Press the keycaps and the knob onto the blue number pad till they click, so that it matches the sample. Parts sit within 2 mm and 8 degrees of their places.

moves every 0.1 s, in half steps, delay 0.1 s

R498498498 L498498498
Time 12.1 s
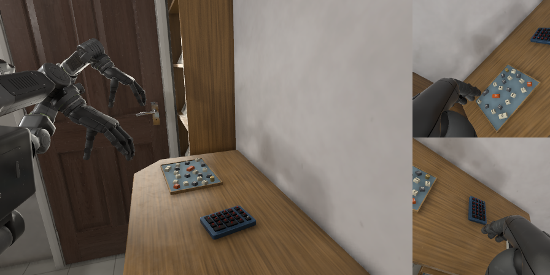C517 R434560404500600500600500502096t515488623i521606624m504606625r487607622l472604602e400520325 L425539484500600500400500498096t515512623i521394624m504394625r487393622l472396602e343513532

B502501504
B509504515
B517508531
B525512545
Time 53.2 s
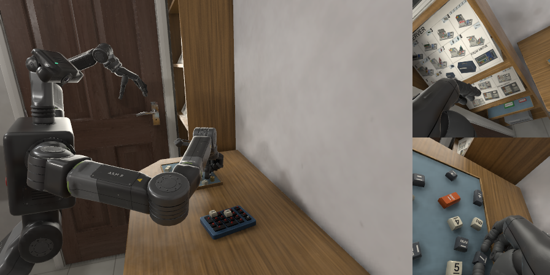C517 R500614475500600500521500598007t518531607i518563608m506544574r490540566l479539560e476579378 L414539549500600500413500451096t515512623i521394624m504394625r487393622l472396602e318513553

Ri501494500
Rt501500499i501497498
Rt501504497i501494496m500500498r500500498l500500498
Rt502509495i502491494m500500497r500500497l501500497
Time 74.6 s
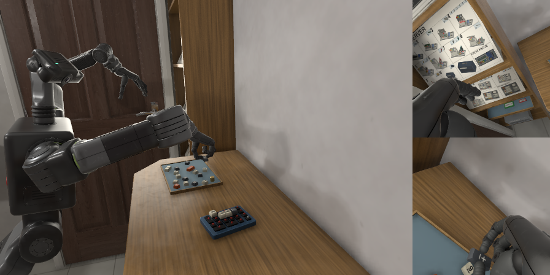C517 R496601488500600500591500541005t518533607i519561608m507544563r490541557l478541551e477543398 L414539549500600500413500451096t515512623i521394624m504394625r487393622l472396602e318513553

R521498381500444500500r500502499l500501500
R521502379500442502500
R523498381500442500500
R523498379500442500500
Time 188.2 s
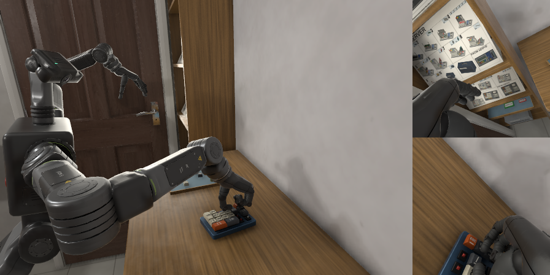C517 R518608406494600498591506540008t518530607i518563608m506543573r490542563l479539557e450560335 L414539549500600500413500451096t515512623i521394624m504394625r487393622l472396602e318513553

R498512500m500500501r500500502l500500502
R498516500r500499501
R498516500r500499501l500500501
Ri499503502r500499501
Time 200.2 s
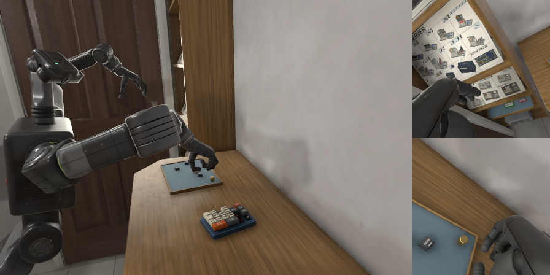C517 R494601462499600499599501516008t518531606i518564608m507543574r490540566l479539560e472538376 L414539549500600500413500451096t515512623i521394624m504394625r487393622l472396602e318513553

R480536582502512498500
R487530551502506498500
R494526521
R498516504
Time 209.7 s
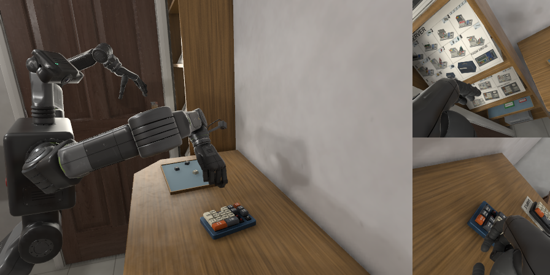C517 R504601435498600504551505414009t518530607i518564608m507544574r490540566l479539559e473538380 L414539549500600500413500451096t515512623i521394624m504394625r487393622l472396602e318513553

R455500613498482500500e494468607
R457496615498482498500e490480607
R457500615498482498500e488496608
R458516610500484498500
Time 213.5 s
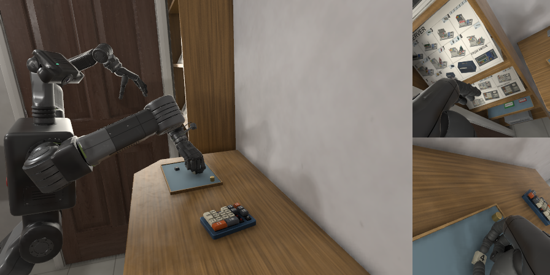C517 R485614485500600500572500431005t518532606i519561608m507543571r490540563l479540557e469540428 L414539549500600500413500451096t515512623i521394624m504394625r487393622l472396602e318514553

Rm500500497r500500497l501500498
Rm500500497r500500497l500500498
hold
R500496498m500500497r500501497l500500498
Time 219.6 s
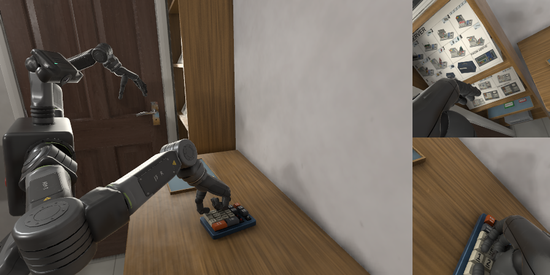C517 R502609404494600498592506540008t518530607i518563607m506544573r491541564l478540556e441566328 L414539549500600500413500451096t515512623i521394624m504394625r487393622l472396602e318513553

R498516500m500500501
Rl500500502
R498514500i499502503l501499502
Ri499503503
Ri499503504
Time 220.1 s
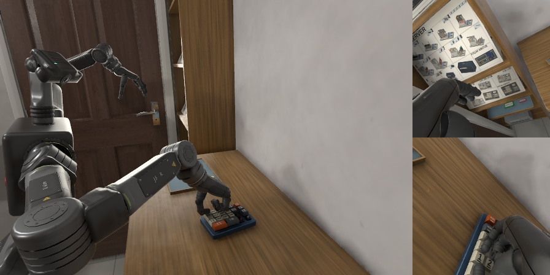C517 R502609404495600498592506540007t517530606i518562606m506544573r491541565l479539559e441566328 L413539549500600500413500451096t515512623i521394624m504394625r487393622l472396602e318513553

R498512500
R498500500i499504505
R498486502
R500476518i499504503
R502468542500500500500i500501500
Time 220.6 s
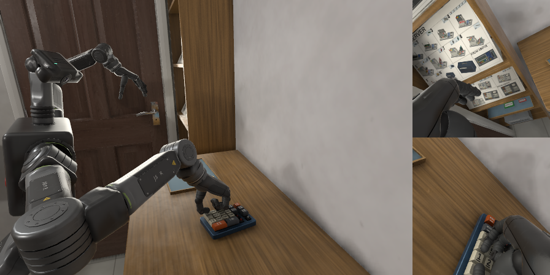C517 R501608405494600498592507540009t517530607i517565610m506544574r491540565l479539559e443565329 L414539549500600500413500451096t515512623i521394624m504394625r487393622l472396602e318513553

R501466576500500498500i500498498
R500470606502498496500e566428564
R502480622502498496500i500498498r500500501
R502490626502500496500
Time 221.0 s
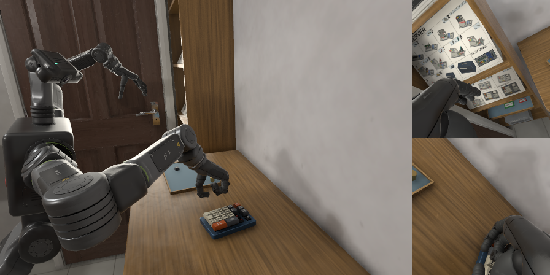C517 R502601423495600498591505541009t517530607i517565609m506544574r491540565l479539559e456551342 L414539549500600500413500451096t515512623i521394624m504394625r487393622l472396602e318513553

R500498627502498496500
R500500627504498496500e559454611
R499510621e549462612
R499522613502500496500e543480610
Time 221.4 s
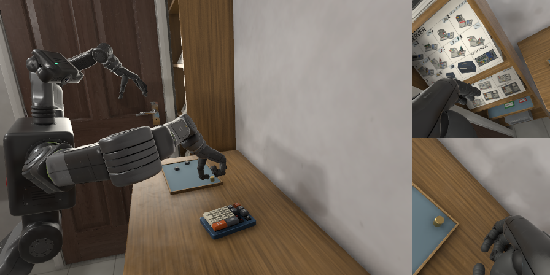C517 R502601446498600499591503541009t517530607i518564608m506544574r491540566l479539559e466542359 L414539549500600500413500451096t515512623i521394624m504394625r487393622l472396602e318513553

R500530586502498496500e530496586
R501530554
R500522524504500498500
R498516504
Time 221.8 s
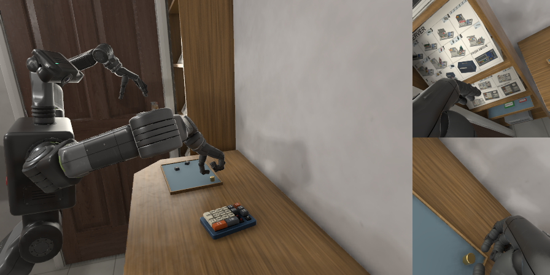C517 R503607466499600499591501542009t517530607i518564608m506544574r491540566l479539559e473540378 L414539550500600500413500451096t515512623i521394624m504394625r487393622l472396602e318513553

R500508496
R500502496500500500500
hold
hold
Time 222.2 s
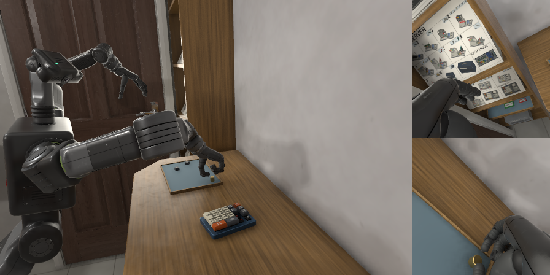C517 R503610467500600500591500542009t517530607i518564608m506544574r491540566l479539559e474541379 L414539549500600500413500451096t515512623i521394624m504394625r487393622l472396602e318513553

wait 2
R498496496
hold
R500498496
hold
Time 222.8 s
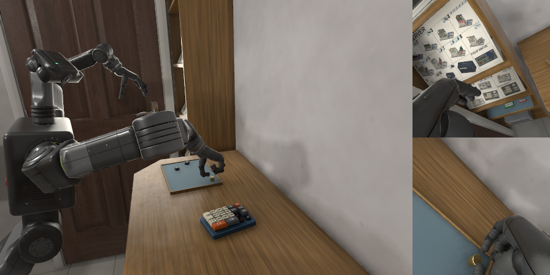C517 R503609466500600500591500542009t517530607i518564608m506544574r491540566l479539559e474541379 L414539549500600500413500451096t515512623i521394624m504394625r487393622l472396602e318513553

hold
hold
R498510500
R498520500
R498520500
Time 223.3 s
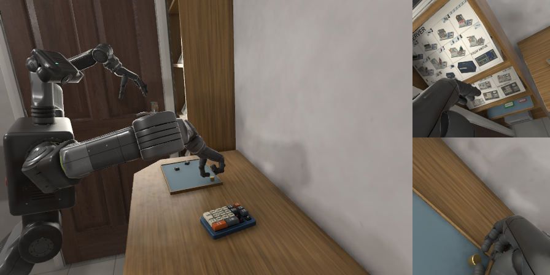C517 R503611466500600500591500542009t517530607i518564608m506544574r491540566l479539559e474543379 L414539549500600500413500451096t515512623i521394624m504394625r487393622l472396602e318513553

R498510498
R498502498
hold
Rt500502500i500497500
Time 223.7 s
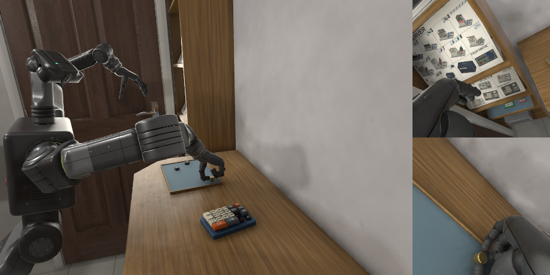C517 R503614466500600500591500542009t517530607i518564608m506544574r491540566l479539559e474543379 L414539549500600500413500451096t515512623i521394624m504394625r487393622l472396602e318513553

Rt501504500i501495500
Ri501495500m500500501
Rt500502500i500499500
Rt500502498i500497498m500500499r499500499
Rt500506496i501493496m500500497r499500497l500500498
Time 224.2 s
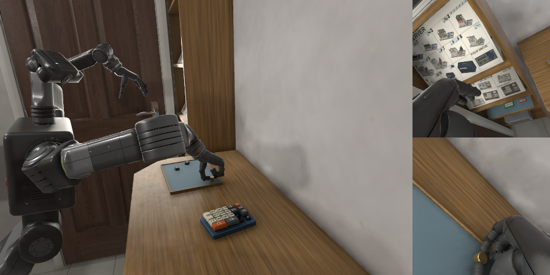C517 R503613466500600500591500542005t518532607i518561609m506544574r491540566l479539559e474543379 L414539549500600500413500451096t515512623i521394624m504394625r487393622l472396602e318513553

Rt501509494i502490494l501500497
Rt501508496i502491495m500500497r500500497
Rt501510496i502490495m500500497r500500497l501501497
Rm500500497
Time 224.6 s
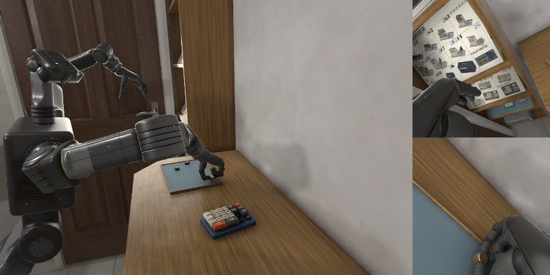C517 R503614466500600500591500542004t518533606i518560608m506544570r490540562l479539556e474543379 L414539549500600500413500451096t515512623i521394624m504394625r487393622l472396602e318513553

Rm500500497r500500497l500500498
Rm500500497r500501497l500500498
R498486498
R500472496m500500497r500501497l500501498
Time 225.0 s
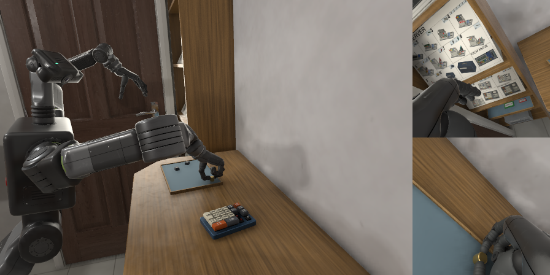C517 R502613466500600500591500542004t517533606i518560608m506544567r490541559l479540554e474543379 L414539549500600500413500451096t515512623i521394624m504394625r487393622l472396602e318513553

R503460486
R509456469e485480467
R519454444m500501498r500501499l500501499
R527458421
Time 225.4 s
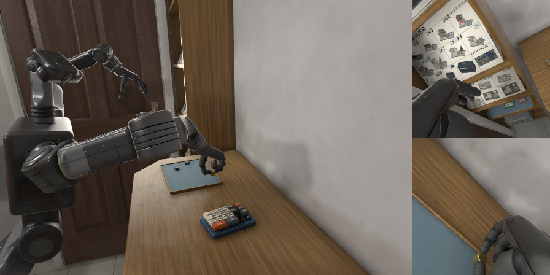C517 R505604460500600500591500542004t517533606i518560608m506544564r490541557l478541552e471540372 L414539549500600500413500451096t515512623i521394624m504394625r487393622l472396602e318513553

R529476407
R531490405r500501499l500501499
R533498404e465528425
R533498406e463526433
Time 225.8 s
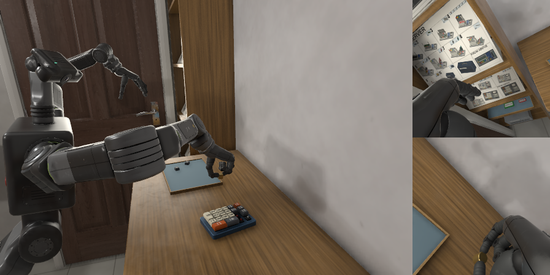C517 R512601440500600500591500542004t517533606i518560608m506545563r490543556l478542551e464545354 L414539549500600500413500451096t515512623i521394624m504394625r487393622l472396602e318513553

R529498409e462532435
R531496407e460532440
R531498405e461532447
R531498407
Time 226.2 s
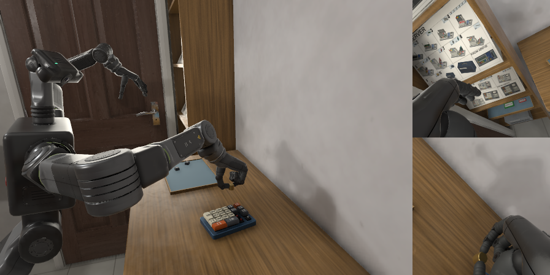C517 R518601422500600501591500542004t517533606i518560608m506545563r490543556l478542551e458550344 L414539549500600500413500451096t515512623i521394624m504394625r487393622l472396602e318513553

R530500411
R530500417
R522512436
R512524459
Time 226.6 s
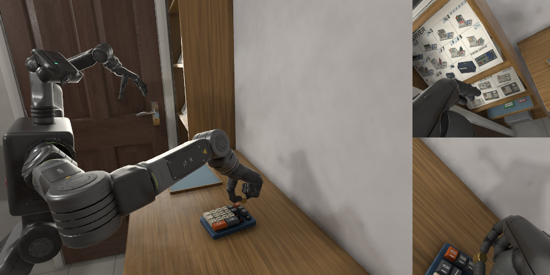C517 R525602402500600500591500542004t517533606i518560608m506545563r490543556l478542551e450558335 L414539549500600500413500451096t515512623i521394624m504394625r487393622l472396602e318513553

R506524481
R502516496
R498506502
R498500502
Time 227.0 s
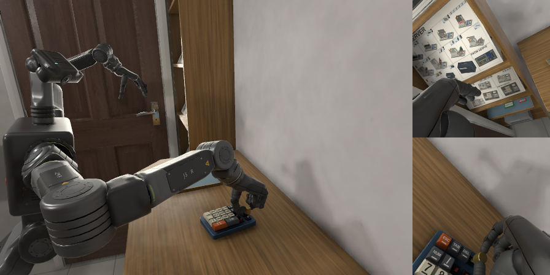C517 R526606400500600500591500542004t517533606i518560608m506545563r490543556l478542551e449560334 L414539549500600500413500451096t515512623i521394624m504394625r487393622l472396602e318513553

hold
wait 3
R498498504
hold
hold
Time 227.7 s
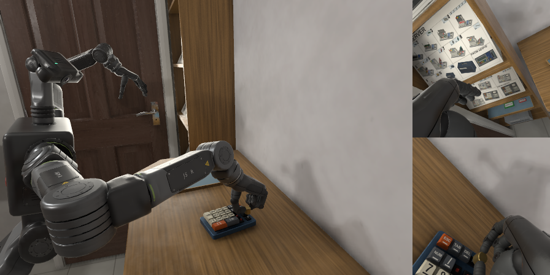C517 R526607400500600500591500542004t517533606i518560608m506545563r490543556l478542551e449560334 L414539549500600500413500451096t515512623i521394624m504394625r487393622l472396602e318513553

hold
R500502500500500498500
R502508500
R500510500
R498508502
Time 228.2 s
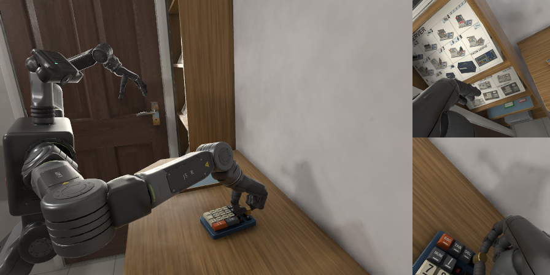C517 R526608400501600500591499542004t517533606i518560608m506545563r490543556l478542551e449560334 L414539549500600500413500451096t515512623i521394624m504394625r487393622l472396602e318513553

R498508502
R498506500t501507497i501492496
R500502500t500502499i500497499
Rt500499500i500501500
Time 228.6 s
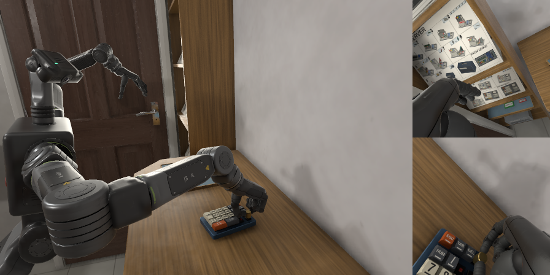C517 R526610400501600500591499542004t517533606i518560608m506545563r490543556l478542551e449560334 L414539549500600500413500451096t515512623i521394624m504394625r487393622l472396602e318513553

Rt500498500
Rt500498501i500502500
Rt500498500
Ri500501500
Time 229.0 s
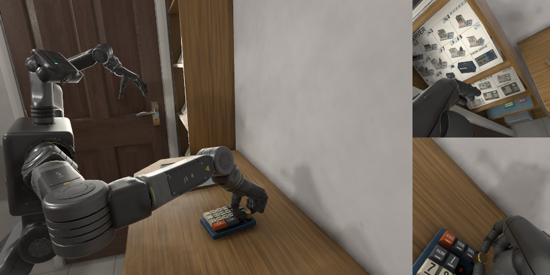C517 R526610400501600500591499542007t517531606i518562608m506545563r490543556l478542551e449560334 L414539549500600500413500451096t515512623i521394624m504394625r487393622l472396602e318513553

hold
Ri500501500m500499503r500499502l500499501
Rm500499506r500497503l501497503
Rr500498506l500499504
